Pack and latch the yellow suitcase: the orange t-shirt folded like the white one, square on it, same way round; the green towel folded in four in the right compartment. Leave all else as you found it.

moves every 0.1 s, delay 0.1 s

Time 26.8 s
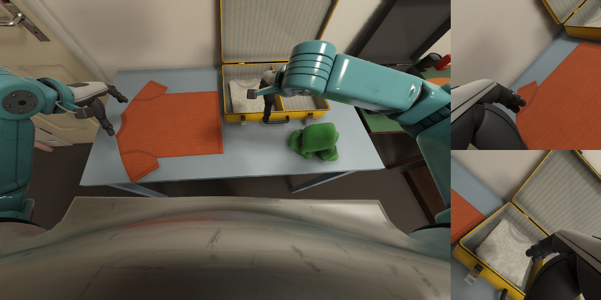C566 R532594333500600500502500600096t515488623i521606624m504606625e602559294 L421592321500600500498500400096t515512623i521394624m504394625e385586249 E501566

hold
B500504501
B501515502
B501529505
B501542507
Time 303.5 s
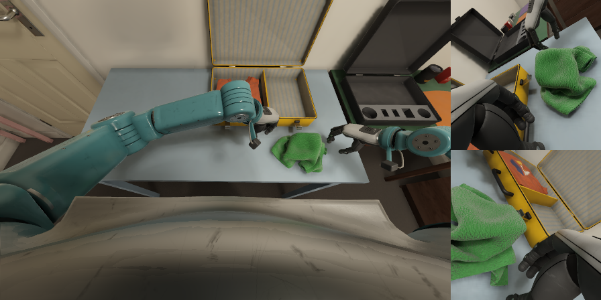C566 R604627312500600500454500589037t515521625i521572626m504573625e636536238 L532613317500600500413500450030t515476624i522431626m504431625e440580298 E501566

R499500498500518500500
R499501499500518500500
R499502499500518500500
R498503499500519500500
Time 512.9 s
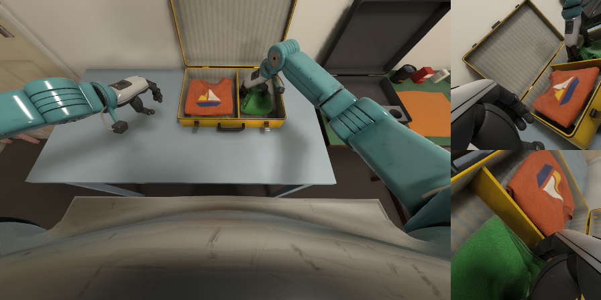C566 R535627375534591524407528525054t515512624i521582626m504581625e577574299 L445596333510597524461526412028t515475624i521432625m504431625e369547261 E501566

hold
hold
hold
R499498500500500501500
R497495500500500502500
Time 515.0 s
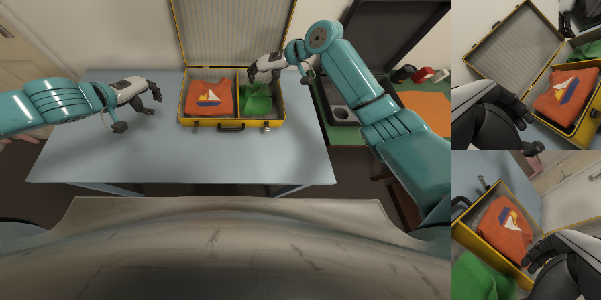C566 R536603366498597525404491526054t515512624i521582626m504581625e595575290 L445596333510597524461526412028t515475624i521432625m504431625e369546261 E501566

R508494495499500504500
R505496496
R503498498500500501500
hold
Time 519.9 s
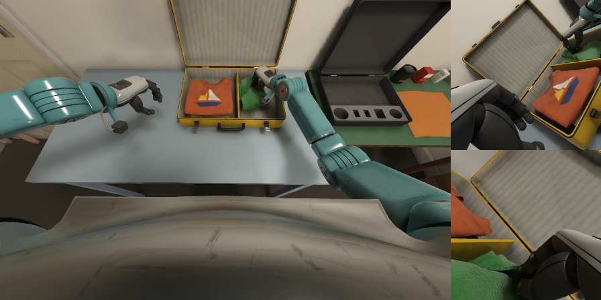C566 R534626387484590540466456583000t514542624i522549625m504549625e576594281 L445596333510597524461526412028t515475624i521432625m504431625e369546261 E501566

R490496512
R491497512
R491496512
R492496511
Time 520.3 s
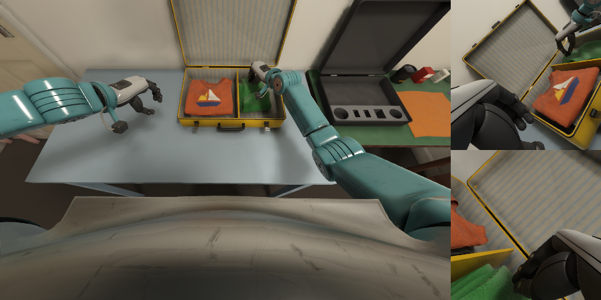C566 R530624392484590540466457583000t514542624i522549625m504549625e572591285 L445596333510597524461526412028t515475624i521432625m504431625e369546261 E501566

R493497510i499493497
R494498507
R496499505
Rt502508497i499494498m500498499
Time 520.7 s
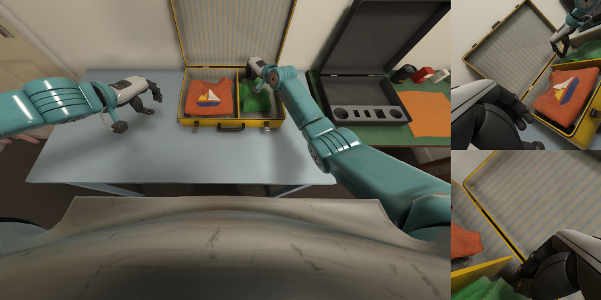C566 R527623396484590540466456583000t514542624i522549625m504549625e568588289 L445596333510597524461526412028t515475624i521432625m504431625e369546261 E501566

Rt501502499i499499499m500501500
R500500500
Rt501502499
Rm500499500
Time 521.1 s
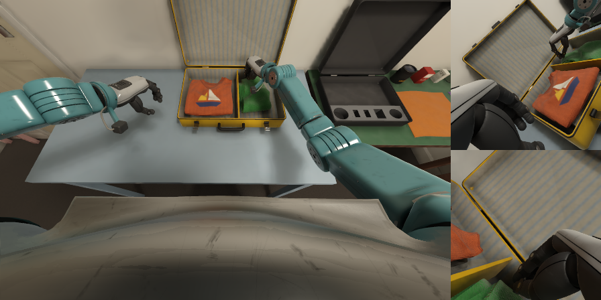C566 R527623397484590540466456583000t514541624i521551625m504550625e567587290 L445596333510597524461526412028t515475624i521432625m504431625e369546261 E501566

R501499500500501500500
R502498499
R504497496499501500500
R506495494497501499500
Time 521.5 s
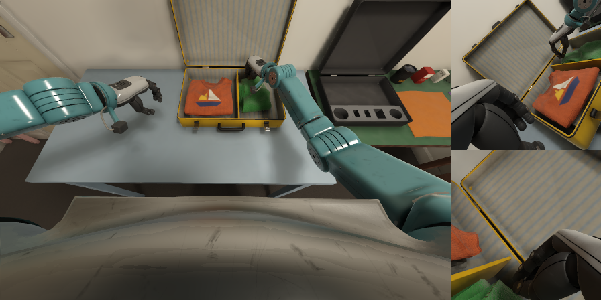C566 R527622397484590540467456584000t514541624i521551625m504549625e568588289 L445596333510597524461526412028t515475624i521432625m504431625e369546261 E501566

R509494493496501499500
R511494492496501498500
R512495491496501498500
R511496490495502498500e513500497
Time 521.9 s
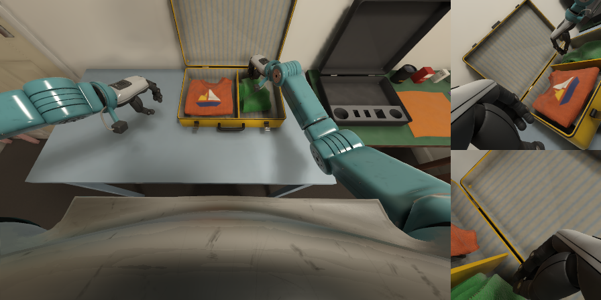C566 R531620394486592537467461586000t514541624i521551625m504549625e570589288 L445596333510597524461526412028t515475624i521432625m504431625e369546261 E501566

R512499490495502498500
R512501490495501499500
R511504490496501499500
R511505490496502499500
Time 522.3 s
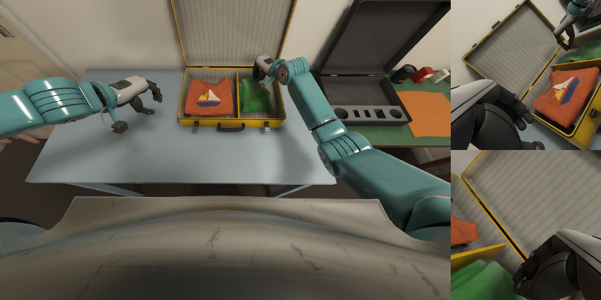C566 R536619389489595530468468589000t514541624i521551625m504549625e575589286 L445596333510597524461526412028t515475624i521432625m504431625e369546261 E501566

R510508491496502498500
R509510492495501498500
R506512494496501499500
R504514497
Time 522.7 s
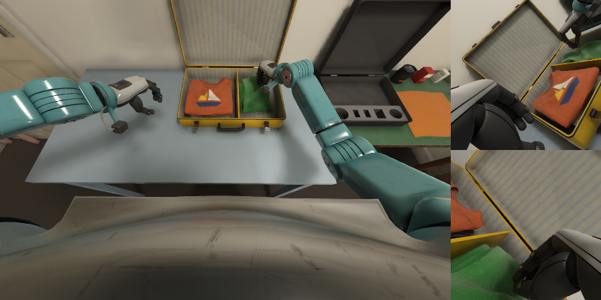C566 R540623385492597524470474592000t514541624i521551625m504549625e578590284 L445596333510597524461526412028t515475624i521432625m504431625e369546261 E501566

R502515498
R501514499t501505498i500493498m500499499
R500512499t501510497i499490497m500497499
R500509500t502513496i498488496m500497498
